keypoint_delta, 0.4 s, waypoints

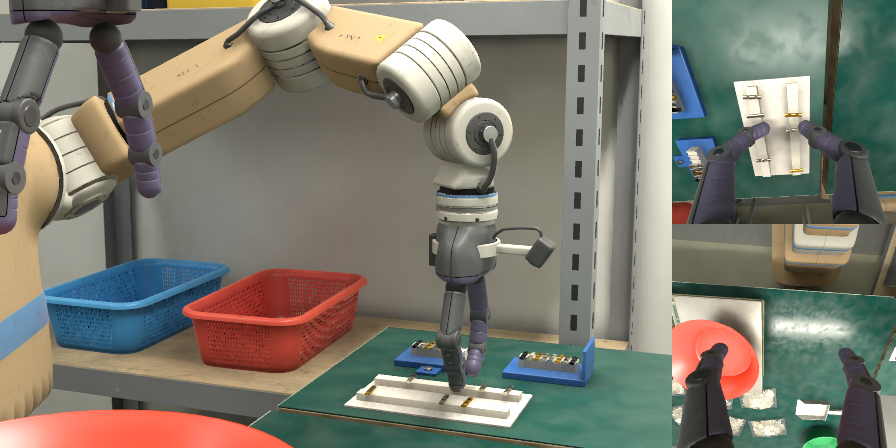R -150 80 612, 0 100 0, 36 0 93, 126, tips 0 -74 146, 0 74 147. L 126 312 1003, 0 100 0, -42 0 -91, 33, tips 0 25 146, 0 -24 147. Base. Camera 355, 0 16 99, 100 1 0

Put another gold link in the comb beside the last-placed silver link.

R499500500501500499501500499i500500500 L500506486502500504498500496t500500500i500500500 B500500499
